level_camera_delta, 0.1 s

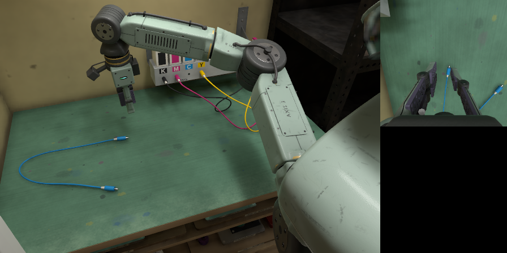R -178 502 718, 3 99 11, 34 10 -93, 29. Base. Camera 628, 0 63 77, 100 0 0

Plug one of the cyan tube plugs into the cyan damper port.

R463529481493515489500 B500500500
